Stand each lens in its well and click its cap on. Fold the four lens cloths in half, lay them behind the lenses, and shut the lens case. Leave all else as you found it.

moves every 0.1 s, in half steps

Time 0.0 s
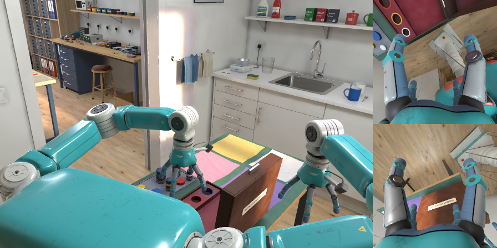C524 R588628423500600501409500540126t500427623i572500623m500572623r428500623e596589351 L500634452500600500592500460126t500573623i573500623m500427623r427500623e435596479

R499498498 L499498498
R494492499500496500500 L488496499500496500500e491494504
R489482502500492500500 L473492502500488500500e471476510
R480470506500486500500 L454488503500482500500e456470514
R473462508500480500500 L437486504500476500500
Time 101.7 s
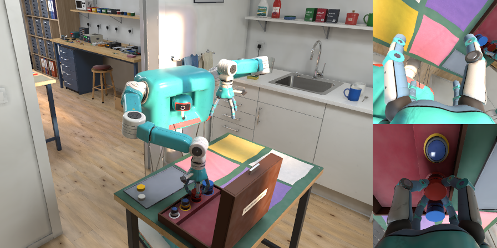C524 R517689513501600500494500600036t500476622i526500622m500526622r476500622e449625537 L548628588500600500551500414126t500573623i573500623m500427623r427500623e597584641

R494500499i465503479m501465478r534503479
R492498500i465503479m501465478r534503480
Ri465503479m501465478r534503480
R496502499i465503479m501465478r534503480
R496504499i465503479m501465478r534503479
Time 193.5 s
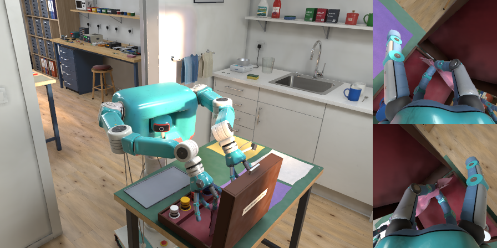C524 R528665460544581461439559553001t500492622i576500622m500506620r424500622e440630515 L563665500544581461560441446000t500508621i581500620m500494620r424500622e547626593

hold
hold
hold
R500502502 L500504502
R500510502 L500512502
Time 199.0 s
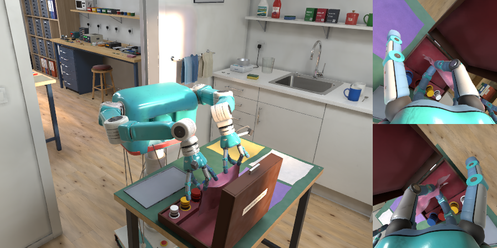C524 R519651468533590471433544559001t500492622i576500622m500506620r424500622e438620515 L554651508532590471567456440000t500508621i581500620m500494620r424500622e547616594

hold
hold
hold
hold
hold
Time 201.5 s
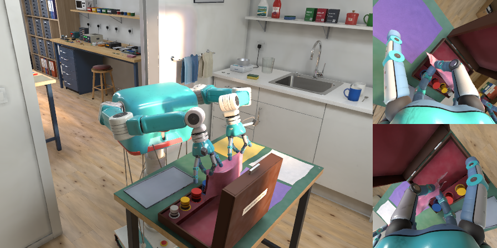C524 R526649490527593476430536562001t500492622i576500622m500506620r424500622e442617517 L561649530526593476570464438000t500508621i581500620m500494620r424500622e571615607

R513496548505500503500 L512494546503500505500e537510527
R515496549503500505500 L514496546505500505500e533512526
R514496546503500505500 L516496547505500503500e532506530
R514494546503500503500 L514496546503500503500e531502532
R513494548503500503500 L513494548503500505500e531500534
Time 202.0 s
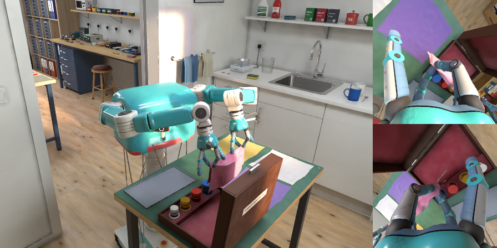C524 R530648502523595479429531563001t500492622i576500622m500506620r424500622e447616520 L565648542523595479571469437000t500508621i581500620m500494620r424500622e581616616

R513498548505500505500 L513498548505500505500
R516498547 L516498547505500503500
R516496547503500503500 L514498546503500503500
R513498548503500505500 L513498548503500505500
R515502549503500505500 L515502549505500505500e525492543
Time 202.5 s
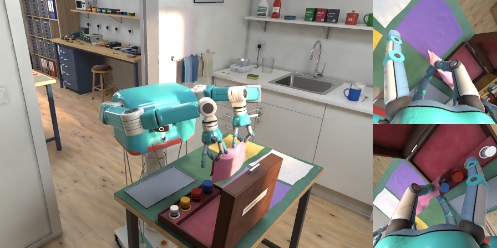C524 R534649515519597483427526564001t500492621i576500622m500506620r424500622e452615523 L569649555519597483573474436000t500507621i581500620m500494620r424500622e588617626

R517506549503500503500 L517506549e524488547
R517506551503500503500 L517506551503500503500e524496547
R517508551503500503500 L516508553505500505500e523500549
R519510552503500505500 L517510551505500505500e522506546
R517514549505500505500 L515514549
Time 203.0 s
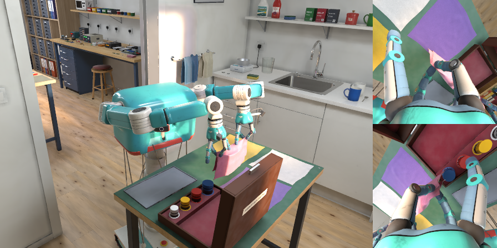C524 R539652529515598486427521565001t500492621i576500622m500506620r424500622e459616528 L574652569515598486573479435000t500507621i581500620m500494620r424500622e595616639

R516514547 L516516547503500503500
R514516544503500503500 L516516545503500505500
R511516542 L513516540503500505500
R507510524 L507510524
R500502508 L500500508
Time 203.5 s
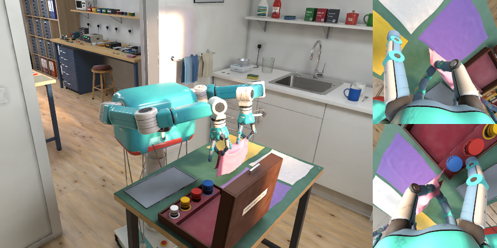C524 R542656538514598488426518565001t500492621i576500622m500506620r424500622e464618532 L577657578512599488574483435000t500507621i581500620m500494620r424500622e599619649

L498496501
hold
hold
R505506515501500502500 L503506515
R508518529 L508518529502500500500
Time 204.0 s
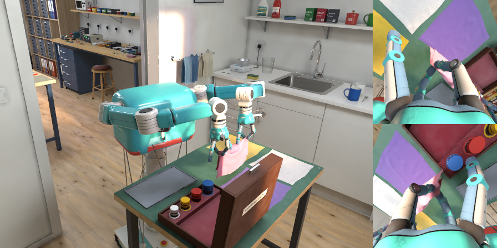C524 R542658540513599489426517565001t500492621i576500622m500506620r424500622e465618532 L577658580512599488574483435000t500507621i581500620m500494620r424500622e599619650

R509526533501500502500 L509526533501500502500
R505530530 L506530528501500502500
R505538524501500502500 L505536524501500502500
R503544523 L503544523
R499540522502500500500 L499542522502500500500
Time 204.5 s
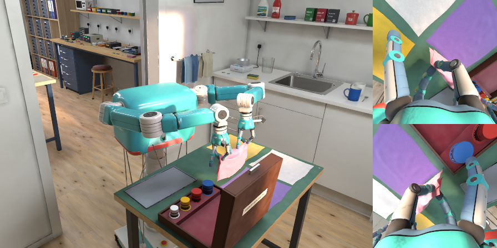C524 R544669547511599490426515565001t500492621i576500622m500506620r424500622e468623534 L579669587511599490574485434000t500507621i581500620m500494620r424500622e601623658

R490532524 L491534522
R475524527 L478524526
R466520529 L466520531
R464522529 L464520531500500502500
R466526529501500502500 L466524529
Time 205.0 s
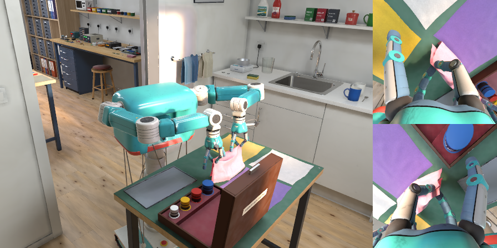C524 R537676554511599490426515565001t500492621i576500622m500506620r424500622e465627531 L572676594510599490574486434000t500507621i581500620m500494620r424500622e602626662

R469528528 L471528528
R471528526501500502500 L471530526501500502500
R472530524503500503500e494528492 L472530524503500503500
R474530525 L472530524503500503500
R474532525501500502500 L472532524e501510502
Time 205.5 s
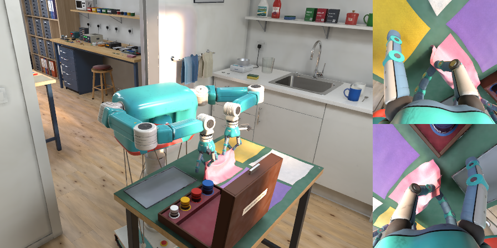C524 R530685561509599492426512566001t500492621i576500622m500506620r424500622e462633528 L565685601508599492575489434000t500507621i581500620m500494620r424500622e602630663

R474532525501500502500 L474532525501500502500
R474532525 L474532523
R474534523 L474534523
R474534523502500500500 L474534523
R475534521501500502500 L476534523501500502500
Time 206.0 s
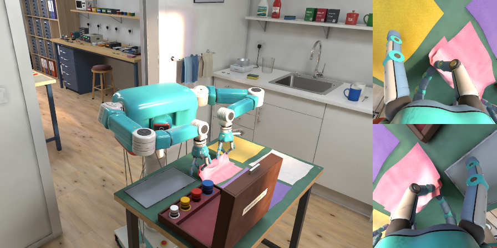C524 R523695567508599493425510566001t500492621i576500622m500506620r424500622e460639527 L558695607507599493575490434000t500507621i581500620m500494620r424500622e602634664

R474534523501500502500 L476534523
R476532523501498502500 L476532523501500502500
R481526518503500503500 L479524518
R487514513 L485516511502500500500
R492506506 L492508506
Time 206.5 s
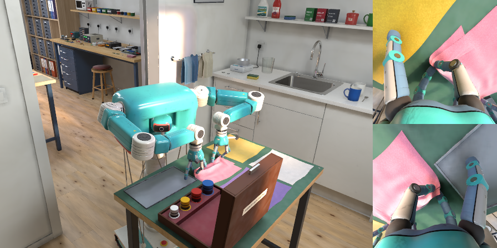C524 R518702571506600495425508566001t500492621i576500622m500506620r424500622e459644526 L553703611505600495575492434000t500507621i581500620m500494620r424500622e602640663

hold
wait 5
R500500500
hold
hold
hold
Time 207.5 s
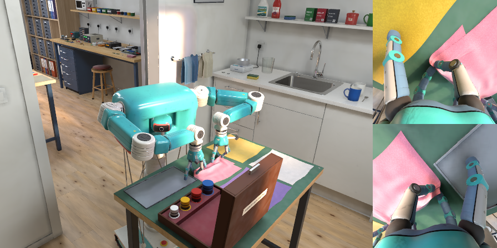C524 R518703571506600495425508566001t500492621i576500622m500506620r424500622e459645526 L553703611506600495575492434000t500507621i581500620m500494620r424500622e602640663

L500496502501500502500t500499499i502500499m500503498r498500499
L500496502503500505500t500507501i507500495m500494501r490500495
L500496500503500503500t500516502i510500493m500483503r488500493
L500496500503500503500t500518503i509500493m500480504r482500488
L498494500503500503500i508500494
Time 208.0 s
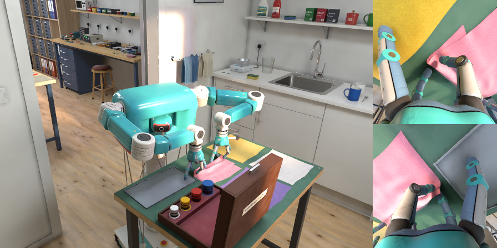C524 R518703571506600495425508566001t500492621i576500622m500506620r424500622e459645526 L553702611503600497575496434030t500523623i590500614m500479623r410500614e602640663

L500494502503500503500i507500494m500491501
L500496502503500505500t500502500
L500496500
Lr499500499
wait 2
Lr499500499
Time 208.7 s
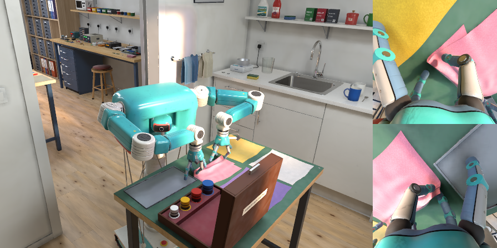C524 R518703571506600495425508566001t500492621i576500622m500506620r424500622e459645526 L553702611500600499575499434040t500526623i596500608m500473623r405500610e602640663

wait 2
L500492500t500498499m500503499r499500499
L500488500t500494498i498500502m500508497r501500500
L500484498t500499500i501500500m500502500r499500499
L503484495t500497499i498500502m500505498r499500499
L508490492t500501501i501500499m500498501r497500497
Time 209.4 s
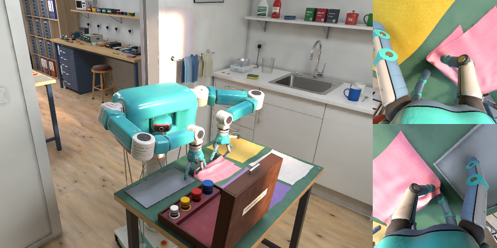C524 R518703571506600495425508566001t500492621i576500622m500506620r424500622e459645526 L553699610500600499575499434033t500523622i596500609m500477622r407500611e602638663

L511496490t500498500i499500500m500503500
L513498489t500495498i499500501m500507498r500500499
L513498489t500499500i502500498m500501500r497500497
L509498490t500502501i502500498m500497501
L506500493i503500497r496500497
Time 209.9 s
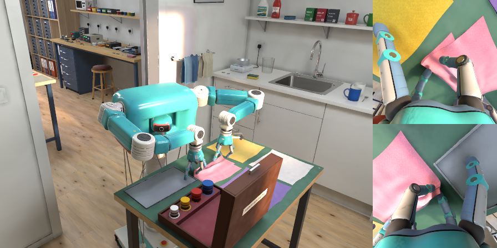C524 R518703571506600495425508566001t500492621i576500622m500506620r424500622e459645526 L556699607500600499575499434028t500521622i593500611m500480622r408500613e602638663

L500508498i503500497
L498514501i502500498m500498501
L495516503r497500497e499504496
L495514505r498500498
L493508504i502500498
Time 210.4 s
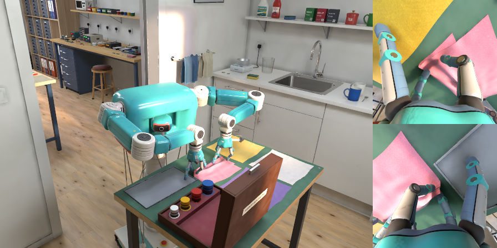C524 R518703571506600495425508566001t500492621i576500622m500506620r424500622e459644526 L556703607500600499575499434033t500523623i592500612m500476623r405500609e602639662

L495504505i504500496
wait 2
Lm500497501
Lm500496501
hold
L500500502m500496501
Lm500496501
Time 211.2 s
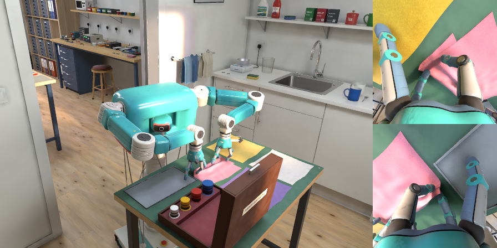C524 R518703571506600495425508566001t500492621i576500622m500506620r424500622e459644526 L556704608500600499575499434033t500523623i592500612m500477623r404500608e602640662

L498502501
L498502500m500497501
L500502500m500500501
L500502502m500501500
hold
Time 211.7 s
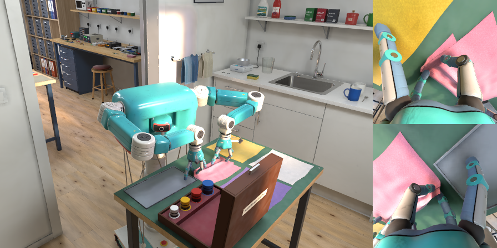C524 R518703571506600495425508566001t500492621i576500622m500506620r424500622e459644526 L555704608500600499575500434035t500523623i592500612m500475623r404500608e602640662

L500502500m500501500
L500502500500500500500
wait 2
Lt500492500m500508500
L495500503t500489500m500512500
L492502506t500498499m500503499
L494502507t500495498i503500498m500510497r502500502
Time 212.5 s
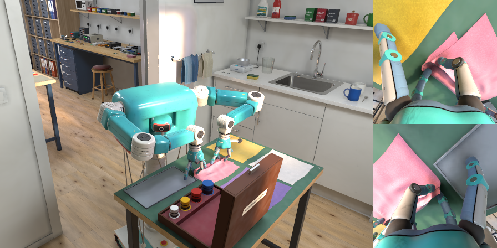C524 R518703571506600495425508566001t500492621i576500622m500506620r424500622e459644526 L555704608500600499575500434022t500516623i592500612m500481624r404500608e602641662

L494500507t500492496i499500500m500513494r505500504
L494500507i496500503
L495500505i495500504m500508497r505500504
L495500505i495500504r505500504
Li494500504r505500504
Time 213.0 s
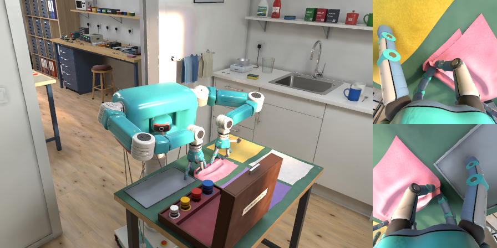C524 R518703571506600495425508566001t500492621i576500622m500506620r424500622e459644526 L553705610500600499575500434002t500509620i589500615m500493618r409500613e602641662

L498500501t500498500m500502500r506500504
L498500501i496500503r506500504
Li495500503r506500504
Lt500497499i496500502m500503499r506500503
Li499500500
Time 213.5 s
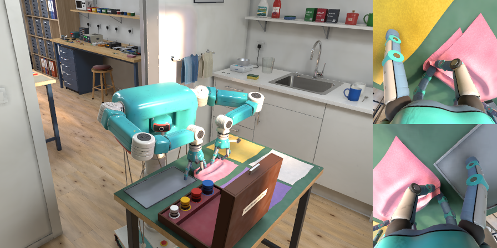C524 R518703571506600495425508566001t500492621i576500622m500506620r424500622e459644526 L553705610500600499575499434002t500509620i581500620m500494619r418500619e602641662

Li499500500
Li497500501r504500502
R498498501501500502500t500501499i504500498m500499499r496500498 Li496500502r504500502
R498496501t500492501i512500494m500509502r487500493 Li496500502m500503499
R498496501501500502500t500485502i519500488m500517503r485500491 Li497500502
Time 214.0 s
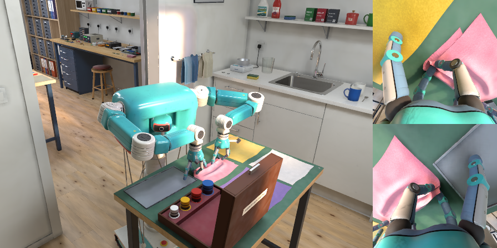C524 R517703571504600496425506566008t500488622i583500619m500510621r417500618e459645526 L553705610500600499575499434002t500509620i577500621m500494619r424500622e602641662

R498496501503500503500t500485502i516500489m500518503r486500490
R499494504503500503500t500490501r490500492 Lt500496499
R500494502503500503500i505500495m500506500r493500494 Li499500500
R499494504503500505500i503500497m500502500r496500497 Li500500499
R497496503503500505500i503500497 Lt500496498m500504498
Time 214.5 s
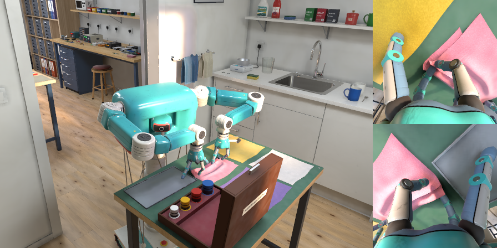C524 R517702572501600499425501566035t500475623i593500611m500524623r405500609e459645527 L553705610500600499575499434001t500508621i576500622m500494619r424500622e602641662

Rr499500499 Li499500500
hold
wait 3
R500492500t500502500m500499500
R500486500t500505498i502500498m500494498r500500501
R500484500t500504500i503500497m500497500
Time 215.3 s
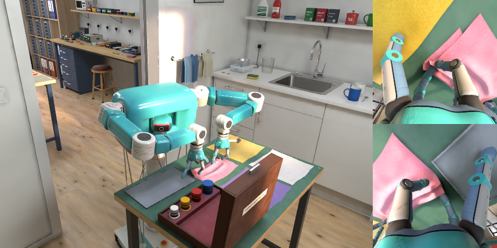C524 R517701572500600500425501566033t500477623i593500611m500523623r404500608e460644527 L553705610500600499575499434001t500508621i575500622m500494619r424500622e602641662

R500486500t500502499m500497499
R504492499t500504499i502500498m500493498r504500503
R507496496t500501500i504500497m500499500r501500500
R507500497t500503499i503500498m500495498r501500501
R504504499t500499501i504500496m500501501r498500498
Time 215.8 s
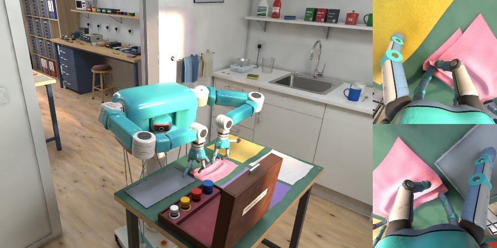C524 R518699571500600500425500566023t500481622i593500611m500518622r406500610e460643527 L553705610500600499575499434001t500508621i575500622m500494619r424500622e602641662

R500508502t500503499i502500498m500495499r500500501
R497512503t500499501i502500498m500501501r499500499
R496512507t500499501m500502501
R494510507
R495506505
